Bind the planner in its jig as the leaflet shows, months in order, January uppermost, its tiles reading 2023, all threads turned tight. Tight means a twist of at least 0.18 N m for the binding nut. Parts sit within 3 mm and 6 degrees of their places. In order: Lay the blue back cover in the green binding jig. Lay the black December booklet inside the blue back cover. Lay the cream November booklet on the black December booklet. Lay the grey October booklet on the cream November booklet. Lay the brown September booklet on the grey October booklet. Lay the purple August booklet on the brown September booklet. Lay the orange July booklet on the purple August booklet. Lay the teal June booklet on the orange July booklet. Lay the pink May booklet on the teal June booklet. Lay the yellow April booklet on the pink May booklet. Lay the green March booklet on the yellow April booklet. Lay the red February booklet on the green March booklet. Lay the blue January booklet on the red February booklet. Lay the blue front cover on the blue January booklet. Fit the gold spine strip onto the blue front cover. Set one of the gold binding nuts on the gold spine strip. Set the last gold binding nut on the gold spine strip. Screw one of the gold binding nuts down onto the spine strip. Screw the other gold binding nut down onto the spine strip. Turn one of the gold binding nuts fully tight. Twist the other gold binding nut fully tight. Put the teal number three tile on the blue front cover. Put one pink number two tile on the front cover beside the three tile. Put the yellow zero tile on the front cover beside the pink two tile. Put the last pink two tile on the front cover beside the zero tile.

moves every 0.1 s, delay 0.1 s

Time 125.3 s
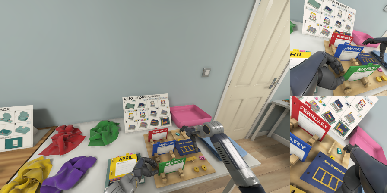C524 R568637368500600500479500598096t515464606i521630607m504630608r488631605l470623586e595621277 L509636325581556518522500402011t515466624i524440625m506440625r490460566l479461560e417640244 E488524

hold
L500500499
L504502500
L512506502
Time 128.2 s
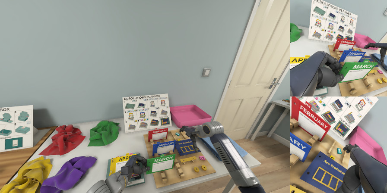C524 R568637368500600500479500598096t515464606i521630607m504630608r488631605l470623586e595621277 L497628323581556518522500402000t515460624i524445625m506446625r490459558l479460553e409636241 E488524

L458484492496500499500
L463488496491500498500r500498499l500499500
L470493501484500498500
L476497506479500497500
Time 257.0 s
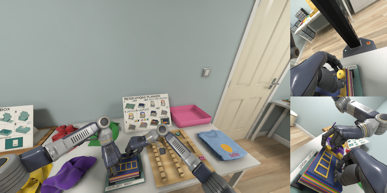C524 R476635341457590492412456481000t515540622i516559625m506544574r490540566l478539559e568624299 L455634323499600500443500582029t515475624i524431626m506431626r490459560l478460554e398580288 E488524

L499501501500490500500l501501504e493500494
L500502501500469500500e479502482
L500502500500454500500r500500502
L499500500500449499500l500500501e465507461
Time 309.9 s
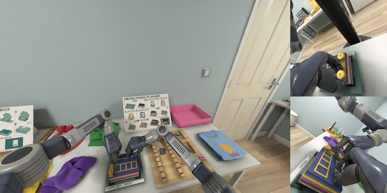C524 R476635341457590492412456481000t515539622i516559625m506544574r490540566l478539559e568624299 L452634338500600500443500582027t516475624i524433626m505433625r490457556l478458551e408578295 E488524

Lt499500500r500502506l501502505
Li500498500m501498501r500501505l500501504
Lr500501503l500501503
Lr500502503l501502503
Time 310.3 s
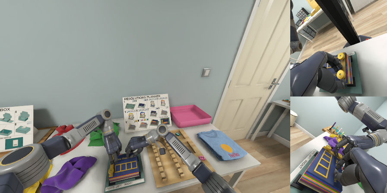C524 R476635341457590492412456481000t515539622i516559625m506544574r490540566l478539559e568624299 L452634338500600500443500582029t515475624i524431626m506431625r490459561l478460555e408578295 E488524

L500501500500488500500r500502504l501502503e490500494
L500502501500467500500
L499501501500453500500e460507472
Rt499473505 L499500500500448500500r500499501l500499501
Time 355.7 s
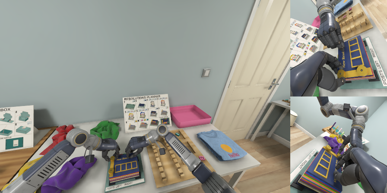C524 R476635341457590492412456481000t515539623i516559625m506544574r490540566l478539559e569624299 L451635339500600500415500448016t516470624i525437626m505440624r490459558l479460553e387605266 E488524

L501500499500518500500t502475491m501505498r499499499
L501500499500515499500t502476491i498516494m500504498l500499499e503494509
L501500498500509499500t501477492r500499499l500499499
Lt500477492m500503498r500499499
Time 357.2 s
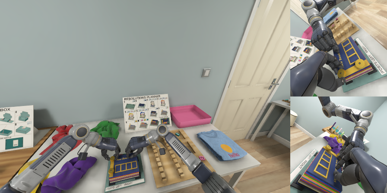C524 R476635341457590492412456481000t516539623i516559625m506544574r490540566l478539559e569624299 L451635339500600501405501470018t517470624i525435626m505440624r490457556l478458551e389603269 E488524

Lt500504500i500496500m500496500
Lt499505500i499496500m501493501r500501502l500501501
Rt498472504 Lt499503500r500502506l501502505
Lt499501500i499499499r500502504l500502504
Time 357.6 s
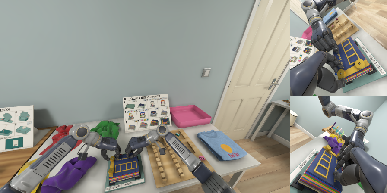C524 R476635341457590492412456481000t515539623i516559625m506544574r490540566l478539559e568624299 L451635339500600501405501470027t516475624i525431626m506435624r490457556l478458551e389603270 E488524

Li500501499r500502507l501502504
Ll500501504
Lr500501505
Lr500500502
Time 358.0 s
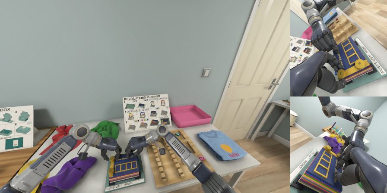C524 R476636341457590492412456481000t515539622i516559625m506544574r490540566l478539559e568624299 L451635339500600501405500470030t516476624i524431625m506431625r490460563l478461556e389603270 E488524

Lr500500501l501500502
hold
L500500500500498500500
L501500499499487500500
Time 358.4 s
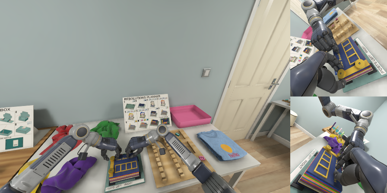C524 R476636341457590492412456481000t515539622i516559625m506544574r490540566l478539559e568624299 L451635339500600501405500470030t516476624i524431625m506431625r490460566l479461560e389603270 E488524

L502500499499474500500
L501500499500474500500
L500500499500480500500t499496500i499503500m500503500
L500500500500489500500t499489500i499510500m500505500e497499496
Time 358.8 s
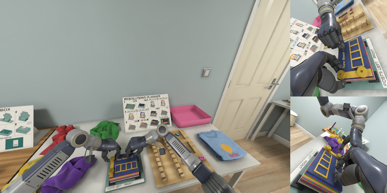C524 R476635341457590492412456481000t515539622i516559625m506544574r490540566l478539559e569624299 L452635339500600500419500441030t515476624i524431625m506431625r490460566l479461560e387605265 E488524

L500500500500496500500t500492500m500505500
Lt500500499i500505500m500505500
Lt500501499i500500499m500505500
Lt500492498i500504499m500502499
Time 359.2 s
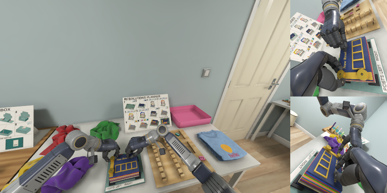C524 R476636341457590492412456481000t515539622i516559625m506544574r490540566l478539559e568624299 L452635339500600500424500435021t515473625i524437626m506437626r490460566l479461560e386605264 E488524

Lt502478494i499510497m500506497r500500498l500499498
Lt503471490i498514496m499509495r500500497l501500497
Rt498473504 Lt502473491
Lt502472490i497514495m499510495r500500497l501500497
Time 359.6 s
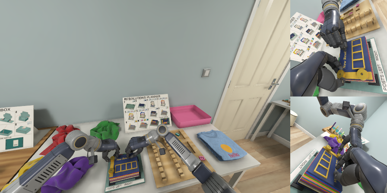C524 R476636341457590492412456481000t515539622i516559625m506544574r490540566l478539559e569624299 L451635339500600500424500435018t515470624i524438626m506438625r490460564l479461558e386605264 E488524

Lt503470488i497516494m500511495r500500497
Lt503467486i497517493m500512494l500500498
L501500501500501500500i497518493r500500497l500500498
Rt499474505 L501500501500507500500l500500498
L501500501500515500500t503468487i497517494m500512495r500499497l500499498
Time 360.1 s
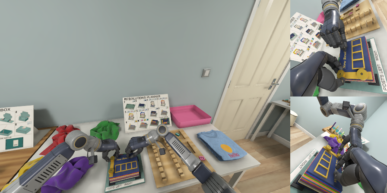C524 R476636341457590492412456481000t515539622i516559625m506544574r490540566l478539559e569624299 L452635339500600500423500436017t515470624i524438625m506439624r490460560l479461555e386605264 E488524

L501500501500518500500t502469487i497516494m500511495l500499498
L501500500500519500500t500469488m500510496
L501500499500518500500t498470488m499508496r499499499l500499499
Rt498473504 L502500499500516500500t497471489l500499499
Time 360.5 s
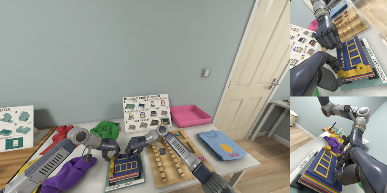C524 R476636341457590492412456481000t516540623i516559625m506544574r490540566l478539559e569624299 L451635339500600500410500456017t519471625i524437626m506440624r490459558l479460552e388604267 E488524

L502500499500511500500t500473490i498517494m500506497r500499499
Rt498472504 Lr500499499l500499499
hold
Rt498472504 Li497516495r500499499
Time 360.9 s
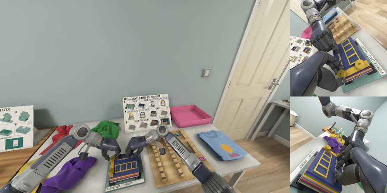C524 R476636341457590492412456481000t516539623i516559625m506544574r490540566l478539559e569624299 L451635339500600500405500470017t516470625i525437626m506440624r490458556l478458551e389603270 E488524

Rt497472504 Lt499479493i497512496m500505498
Rt497471504 Lt499492498i499505499m500502499
Lt500501500i500499500m500499500r500501500
Lt500502500i501498500m500498500
Lt500502500i500496500m500497500
Lt500503500i500495500m500496500
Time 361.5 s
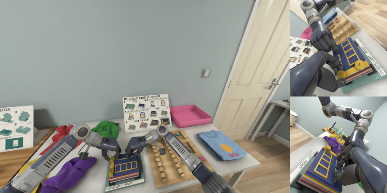C524 R476636341457590492412456481000t515539623i516559625m506544574r490540566l478539559e568624299 L452635339500600500404500470022t516474625i525436626m506438624r490458556l478458551e389603270 E488524

Lt500504499i500494499m500494500r500502502l501502502
Rt498470504 Li499497500m500495501r500501506l501502505
Lt499501500r500501505l500501504
Lt499499500i499500500l500501503
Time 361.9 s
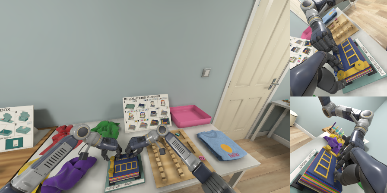C524 R476636341457590492412456481000t515539623i516559625m506544574r490540566l478539559e568624299 L452635339500600500404500471031t516477624i524430626m506432625r490460560l479460554e389603270 E488524

Lr500499504l500500502
Rt498469504 Lm501499500r500500504
Lr500499503l500500502
Lr500500502
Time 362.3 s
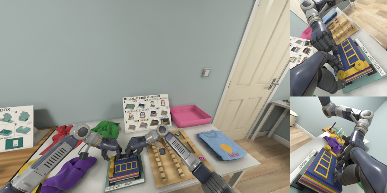C524 R476636341457590492412456481000t515539623i516559625m506544574r490540566l478539559e568624299 L452635339500600500404500470030t515476624i523431625m506431625r490460564l478460556e389603270 E488524

Ll500500502
L500500500500498500500
Rt498468503 L499500500500485500500e493500491
Rt497468503 L499501500500470500500l501500501
L499500500500462500500
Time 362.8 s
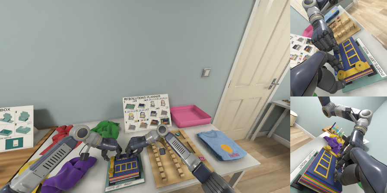C524 R476635341457590492412456481000t515539623i516559625m506544574r490540566l478539559e568624299 L452635339500600500408500461031t515476624i523431625m507431625r490460566l478460559e388603268 E488524

L500500499500461500500
L501500499500461500500
Rt498470504 L501500500500462500500t500497500i500503500m500503500
L500500501501475500500t500489500i500511500m500510500
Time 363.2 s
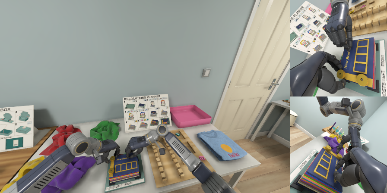C524 R476635341457590492412456481000t515538622i516559625m506544574r490540566l478539559e569624299 L452635339499600500444499417031t515476624i523431625m507431625r490460566l479460559e386606263 E488524

Rt499471504 Lt500495499i500503499m499502499
Rt499472504 Lt501487496i499506498m499505498r500500498l500500498
L500500500499500500500t502478492i499508496m499507496r500500497
Rt499473504 Lt502476492i499510497m500509497l500500497
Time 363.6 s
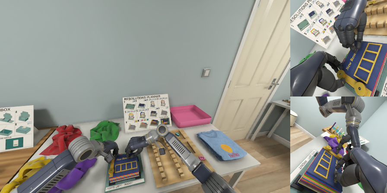C524 R476635341457590492412456481000t515538622i516559625m506544574r490540566l478539559e568624299 L451635339499600500464500407021t515472624i523436625m506436624r490460565l479460559e387607263 E488524

Rt499473505 Li499511497m500509497r500500497
Rt499474505 Lt502477492i498511497m500509497r500500497l501499498
L501500501500502500500l501499498e497494501
Rt499474504 L501500501500518500500r500500497l500499498e491487499
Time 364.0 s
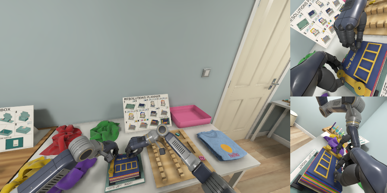C524 R476635341457590492412456481000t515539623i516559625m506544574r490540566l478539559e568624299 L451635339500600500464499407018t516470624i524437625m506438624r491460562l479460556e387607264 E488524

L501500501500536500500l500500498
L501500501500544499500r499500497l500500498
L502500500500547499500
L502500500500549500500t498477491m500505497r499499498l500499498
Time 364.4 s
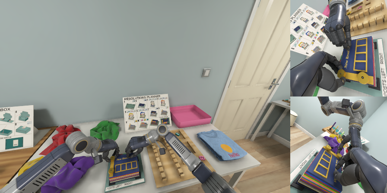C524 R476635341457590492412456482000t516539622i516559625m506544574r490540566l478539559e569624299 L451635339499600500428499431017t518470624i523436625m506440624r491460559l479459553e385602264 E488524

L502500500499552500500e517487531
L502500499499548499500t492478492i499512496
L501499501501528499500t490479492m500508497r500498499
Rt499474505
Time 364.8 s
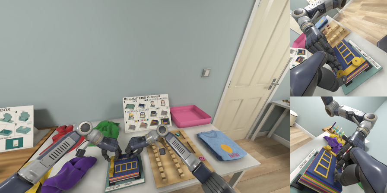C524 R476636341457590492412456481000t516539622i516559625m506544574r490540566l478539559e569624299 L452635339500600500400500497016t523469623i523437625m505438623r490459557l478458551e391598275 E488524

hold
Lt490478492i498510497
Rt499475504 L500500500
Rt499474504
hold
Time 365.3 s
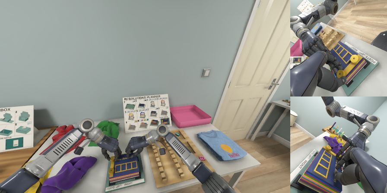C524 R476636341457590492412456481000t516540623i516559625m506544574r490540566l478539559e569624299 L451635339500600500400500505017t519469624i524437625m505438624r490457556l478458551e392598277 E488524

hold
Rt499473504 Lt496484495i499507498m501506497
Rt498472504 L501500501t498494498i500502499m500502499
Lt500501500i500499500m500499500
L501500501t500502500i500498500m499498500
Lt499503500i500496500m500497500
Rt498472504 Lt499502500i500496500m500496500
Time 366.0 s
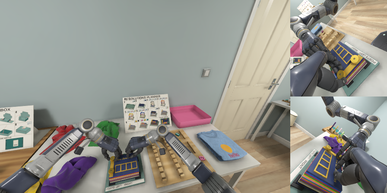C524 R476636341457590492412456481000t516540623i516559625m506544574r490540566l478539559e569624299 L452635339500600500400500505022t520473624i524436625m505436624r490457556l478458551e392598277 E488524

hold
hold
Rt498471504 L500501500499497500500
L499501500499483500500
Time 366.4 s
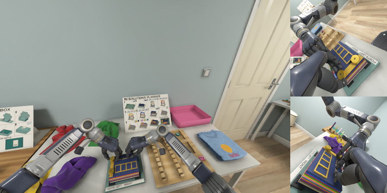C524 R476636341457590492412456481000t516540623i516559625m506544574r490540566l478539559e568624299 L452635339500600500400500505027t519475624i524432625m505433624r490457556l478458551e392598277 E488524

L499500500500469500500
L499500500501462500500e484508475
L499500500500462500500t498501500m500499501r500501502l500501501
Rt498471504 L500500500500469500500t497501500i500499500m501499501r500502506l501502505
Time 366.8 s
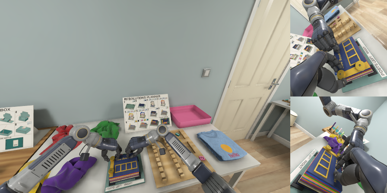C524 R476635341457590492412456481000t515539623i516559625m506544574r490540566l478539559e569624299 L452635339499600500409500459027t519475624i524432625m505433624r490457556l478458551e388601269 E488524

L501500500500478500500t497496500i500503500m501502501r500502510l501502508
Rt498471504 L500500500500489500500t498494500i500509500m501506500r500501508
Lt499495500m500505500
Lt499501500i499504500m500505500l500500501
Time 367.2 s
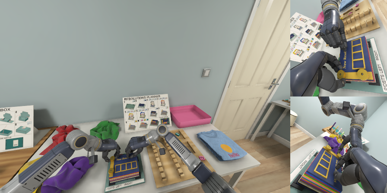C524 R476635341457590492412456481000t515539623i516559625m506544574r490540566l478539559e568624299 L451635339499600500423500436022t516473625i524437625m506436625r490460566l479461559e385602265 E488524

L500500500500500500500t499499500i499501500m500502500
Lt500487496i498505498m500504498r500500499l500500499
Rt498470504 L500501500t502475492i498511496m500508496r500500497l500500497
Lm500508496
Lt502478493r500500497l501500497
Lr500500497l501499498
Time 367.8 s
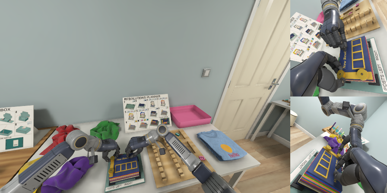C524 R476635341457590492412456481000t515539623i516559625m506544574r490540566l478539559e569624299 L452635339499600500423500436018t516471624i524438625m506439624r490460563l479461556e385602265 E488524

Ll501499498
Lt501479493r500500497l500500498
L500500501500501500500l500500498
L500500501500508500500r500499497l500500498
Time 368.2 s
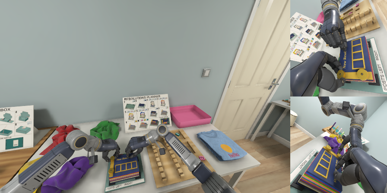C524 R476635341457590492412456481000t515539623i516559625m506544574r490540566l478539559e569624299 L452635339500600500423500436018t516471624i524438625m506439624r490460560l479460554e385602265 E488524

L500500501500515500500t502476492i498512496m499509496r500499497l500499498
L501500501500518500500t501473490i498514495m499510495l500499498e503495508
L501500500500518500500t500470489i498515495m499510496r500499498
Rt498470504 L501500500500517500500t499470488m500509496l500499499
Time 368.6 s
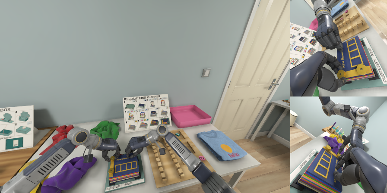C524 R476636341457590492412456481000t515539623i516559625m506544574r490540566l478539559e569624299 L452635339499600500411500454017t518471624i523438625m505441624r490459557l478459552e386601267 E488524

L501500500500516499500i498516494
L501500499500510499500r499499499
hold
hold
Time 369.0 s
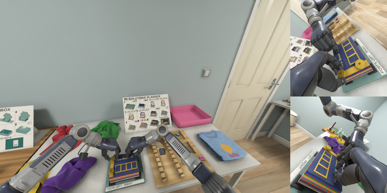C524 R476636341457590492412456481000t516539623i516559625m506544574r490540566l478539559e569624299 L451635339500600501404500470016t517470624i525437626m505441624r490458556l478458551e388601270 E488524

L500500500t499472489r500499500
hold
Rt498469504
hold
Lt499476491i497515495m500506497
Lt499490497i498506498m500503499
Lt500501500i500499500m500499500
Lt500502500i500498500m500498500
Rt498469503 Lt500503500i500497500m500497500
R499514498t497469503 Lt500503500i500496500m500496500
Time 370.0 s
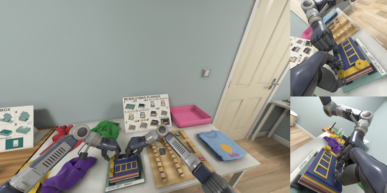C524 R476636341457590492412456481000t515539623i516559625m506544574r490540566l478539559e569624299 L451635339500600500404501470021t517472624i525435626m505439624r490457556l478458551e388601270 E488524

Lt499504500i499495500m501493501r500502503l500501503
Lt498503500i499497500r500503504
Rt498470504 Lt498501500m501495501r500502507l501502506
Ll500501503
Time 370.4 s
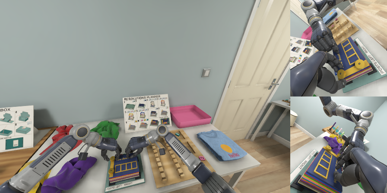C524 R476636341457590492412456481000t515538622i516559625m506544574r490540566l478539559e569624299 L451635339500600500404500471030t516476624i524430626m506432625r490459559l478459554e388601270 E488524

Rt498471504 Lr500500504l500500503
Lr500500502l500500502
Lr500500502
Rt499472504 Lr500500502
Ll501500501
Rt499473504 L500500500500499500500
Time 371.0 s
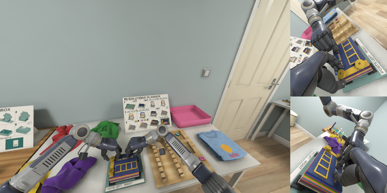C524 R476636341457590492412456481000t515538622i516559625m506544574r490540566l478539559e569624299 L451635339500600500404500471030t515476624i524430626m506431625r490460565l478460558e388601270 E488524

L501500500500483501500
L501500499499464501500l500501501
Rt499473504 L501500498500463500500
Rt499474504 L501500499501471499500t500498500i500504500m500502500e494501489
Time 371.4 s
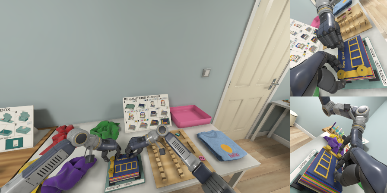C524 R476636341457590492412456481000t515539622i516559625m506544574r490540566l478539559e569624299 L451635339499600500420499440030t515476624i524430626m506431625r490460566l479461559e386602266 E488524

L501500500500483499500t500490500i500506500m500510500
L500500500500493500500t500490500i500506500
Rt500475505 L500500500t500501500i500506500m500505500
Lt500496499i499503499m500501499
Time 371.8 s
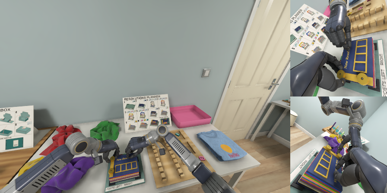C524 R476636341457590492412456481000t515539622i516559625m506544574r490540566l478539559e568624299 L451635339500600500435500424020t515472625i524436626m506438626r490460566l478461560e384602263 E488524

Rt500476505 Lt501483494i498508497m500507496r500500498l501499498
Lt503470489i498512495m499512494r500500497
Lt502474491i499510497m499510496l501499497
Lt503473490i498511496m499511495r500500497
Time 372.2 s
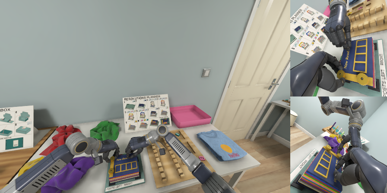C524 R476636341457590492412456481000t516540622i516559625m506544574r490540566l478539559e568624299 L451635339500600500435500424017t515471624i524438625m506439625r490460564l479460558e384602263 E488524

Lt503470488i498513495m500513494r500500497l500500498
Rt499475505 Lt504467486i497515494m500514493l500500498
Lr500500497l500500498
R498513498 L500500501500501500500i497514495l500499498
Rt499474504 L500500501500507500500r500499497l500499498
Rt499473504 L501499501500514500500
